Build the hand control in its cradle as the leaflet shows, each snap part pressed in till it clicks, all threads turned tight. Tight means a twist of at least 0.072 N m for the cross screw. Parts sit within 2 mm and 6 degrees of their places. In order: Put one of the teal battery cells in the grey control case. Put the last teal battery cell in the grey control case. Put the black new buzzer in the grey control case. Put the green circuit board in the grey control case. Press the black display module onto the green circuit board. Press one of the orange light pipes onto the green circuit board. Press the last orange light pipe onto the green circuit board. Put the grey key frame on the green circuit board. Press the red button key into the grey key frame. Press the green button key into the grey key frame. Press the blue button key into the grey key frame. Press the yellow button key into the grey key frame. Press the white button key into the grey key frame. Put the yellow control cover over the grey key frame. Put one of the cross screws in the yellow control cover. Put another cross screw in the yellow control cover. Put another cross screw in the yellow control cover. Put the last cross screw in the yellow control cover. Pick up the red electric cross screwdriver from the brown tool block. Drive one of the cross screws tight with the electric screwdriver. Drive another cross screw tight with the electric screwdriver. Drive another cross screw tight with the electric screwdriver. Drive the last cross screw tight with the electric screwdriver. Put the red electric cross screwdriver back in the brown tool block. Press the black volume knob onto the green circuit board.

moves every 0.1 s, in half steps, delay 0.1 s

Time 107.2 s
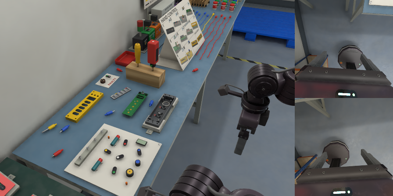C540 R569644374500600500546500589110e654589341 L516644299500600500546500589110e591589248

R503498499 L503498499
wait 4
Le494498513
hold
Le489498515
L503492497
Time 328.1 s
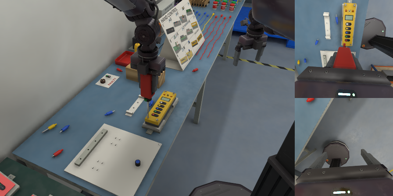C540 R610645489500600500594500533110e648589407 L498633425500600499588500453042e465521374

hold
hold
hold
hold
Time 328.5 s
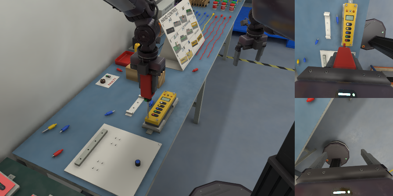C540 R610645489500600500594500533110e648589407 L498633425500600500589500454042e465521374

hold
L501504498
L501498498
L501496498502496501500
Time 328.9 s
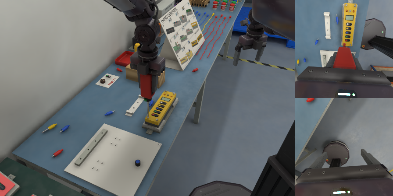C540 R610645489500600500594500533110e648590407 L497633425500600499589500454042e465521374

L502496496502488501500
L501490498502488501500
L503482499501492503500
L508476497
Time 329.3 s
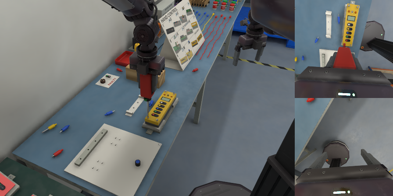C540 R609645489500600500594500533110e649590407 L497632425500600500592500460042e465521372

L514474493500502500500
L531480486500508500500
L545486479500514500500
L540494479500512500500
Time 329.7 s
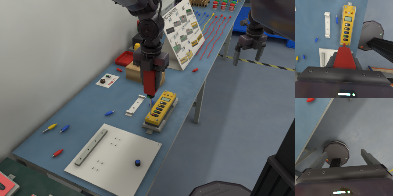C540 R609645489500600500594500533110e649589407 L503628422500600500590500456042e465520371

L529500485500508500500
L517502492
hold
hold
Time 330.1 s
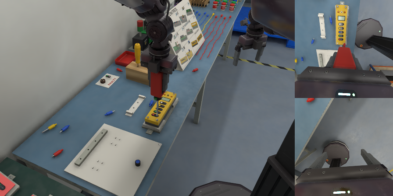C540 R610645489500600500594500533110e649589407 L507628421500600500588500453042e465521372

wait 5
L503498497
hold
hold
hold
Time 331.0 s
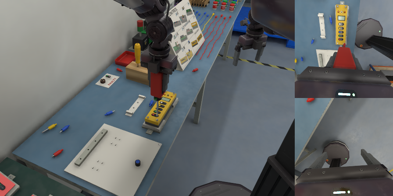C540 R609645489500600500594500533110e649589407 L506629420500600500588500453042e465521372

L503508499
L501518498e501502516
L502520496e502502519
L503518499500502500500
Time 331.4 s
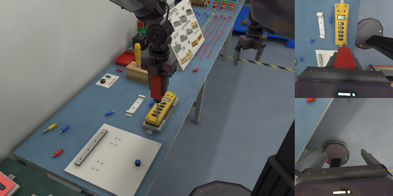C540 R610645489500600500594500533110e649589407 L506632420500600500588500453042e465521373

L503512499
L502512496
hold
L499514497
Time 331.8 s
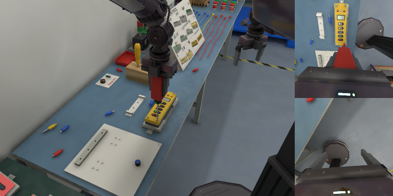C540 R610645489500600500594500533110e649589407 L507632421499600500588501452042e465521375

hold
hold
hold
hold
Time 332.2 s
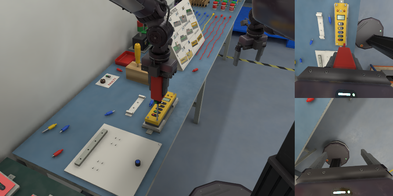C540 R610645489500600500594500533110e648589407 L507633421500600500588500452042e465522375

L500514496
hold
hold
hold
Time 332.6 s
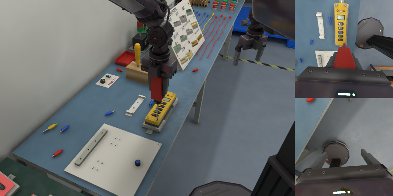C540 R610645489500600500594500533110e648589407 L507633421499600500588500452042e465522375

L500514496
hold
hold
hold
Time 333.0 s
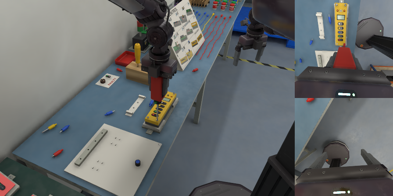C540 R610645489500600500594500533110e648589407 L507633421499600500588500452042e465522375

L502514496
hold
hold
L499514497
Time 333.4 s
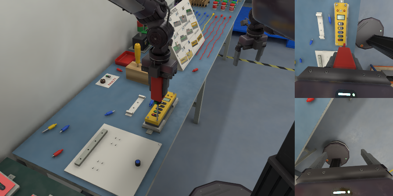C540 R610645489500600500594500533110e648589407 L507633421499600500588501452042e465522375

hold
hold
hold
hold
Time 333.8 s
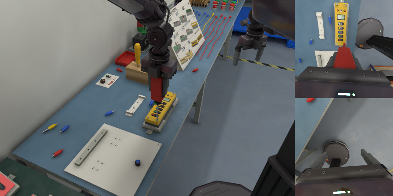C540 R610645489500600500594500533110e648589407 L507633421500600500588500452042e465522375

hold
hold
hold
hold
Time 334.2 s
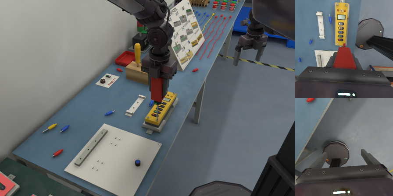C540 R610645489500600500594500533110e648589407 L507633420499600500589501454042e465522375

hold
hold
L502504496
L502498496500502500500
L502498496500494500500
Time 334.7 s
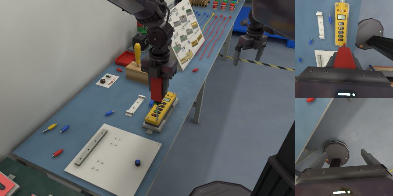C540 R610645489500600500594500533110e648589407 L507633421500600500589500453042e465522375

L502496496500488500500
L502490496500488500500
L503482499499492502500
L507478508
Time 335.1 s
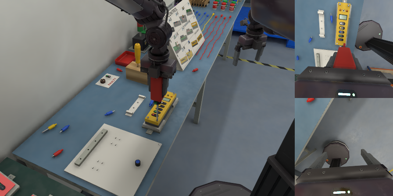C540 R609645489500600500594500533110e649589407 L506633420500600500591500460042e465522374

L514478522
L525480547500502500500
L535484567500504500500
L542490581500506500500
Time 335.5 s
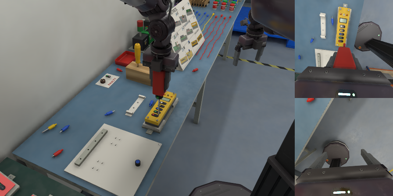C540 R609645489500600500594500533110e649589407 L509629425500600500592500460042e465522379

L544494586500506500500e522508605
L546496587502506501500e528504601
L544496586502506501500e534506593
L543498579500506500500e539510584
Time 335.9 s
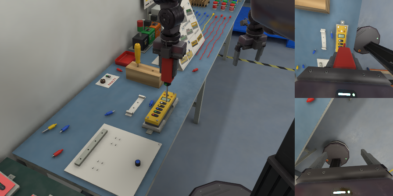C540 R610645489500600500594500533110e649589407 L518628445500600500590500456042e469523402

L538498570500506500500e536508570
L529500553e529504551
L520500533502502501500
L509500515
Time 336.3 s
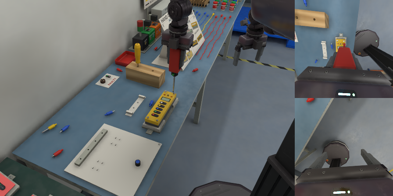C540 R610645489500600500594500533110e649589407 L526628460500600499588500453042e477525417

hold
hold
L502496496
L503498499
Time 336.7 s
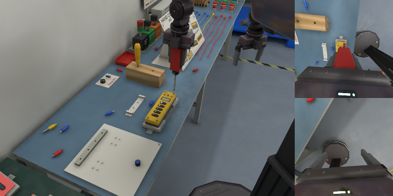C540 R610645489500600500594500533110e649590407 L527629462499600500588501452042e478525419

L503508499
L501518498
L499520497
L501518498
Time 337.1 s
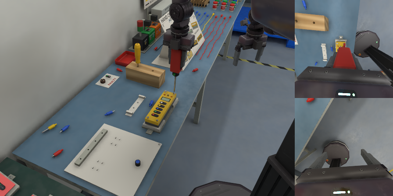C540 R610645489500600500594500533110e649590407 L527631462499600500588500452042e479527419

L502512496
L500512496
hold
L499514497
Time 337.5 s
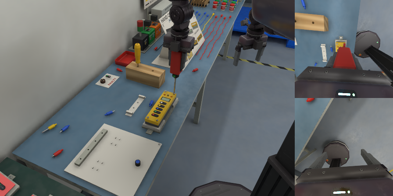C540 R610645489500600500594500533110e649589407 L527632462499600500588501452042e479528419

hold
L500514496501500498500
hold
L500514496
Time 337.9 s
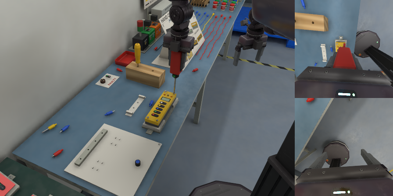C540 R610645489500600500594500533110e649590407 L527633462499600500588500452042e479528419

hold
hold
L500514496
hold
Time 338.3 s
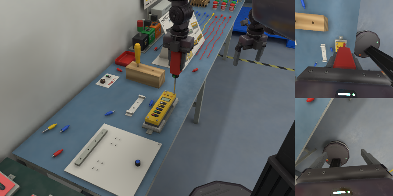C540 R610645489500600500594500533110e649590407 L527633462500600500588500452042e479528419

hold
L500514496
hold
hold
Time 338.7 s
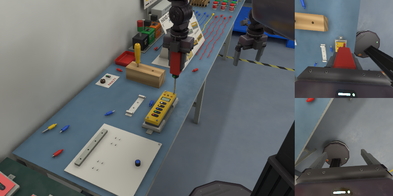C540 R610645489500600500594500533110e649590407 L527633462500600500588500452042e479528419

hold
L500514496
hold
hold
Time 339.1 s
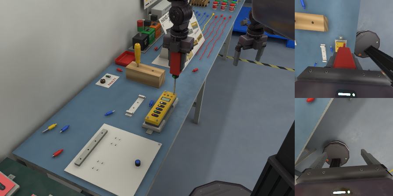C540 R610645489500600500594500533110e649590407 L527633462500600500588500452042e479528419

hold
hold
hold
hold
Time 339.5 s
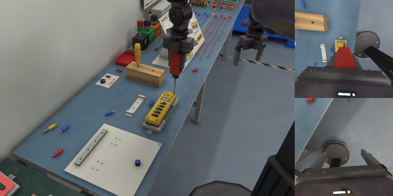C540 R610645489500600500594500533110e649590407 L527633462500600500588500453042e479528419

hold
hold
hold
hold
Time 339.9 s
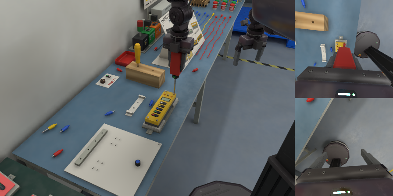C540 R610645489500600500594500533110e649590407 L527633462500600500589500454042e479528419

hold
hold
L500504496
L500498496500504500500
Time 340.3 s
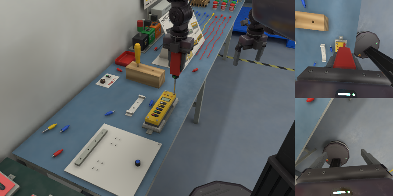C540 R610645489500600500594500533110e649590407 L527633462500600500589500454042e479528419

L502498496500496500500
L502496496500488500500
L502490496500488500500
L501482498500492500500
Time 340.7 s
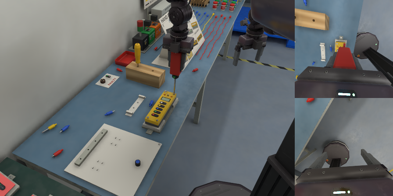C540 R610645489500600500594500533110e649590407 L527633462500600500591500459042e479528418

L497476501
L492474503500502500500
L475480511500508500500
L461486517500514500500
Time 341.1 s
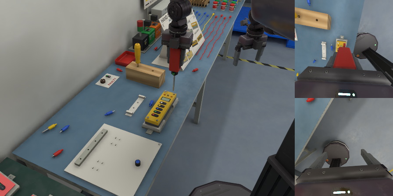C540 R610645489500600500594500533110e649590407 L525629463500600500591500459042e478527417

L464494516500512500500e499484502
L474500512501508503500e502490505
L489500506
hold
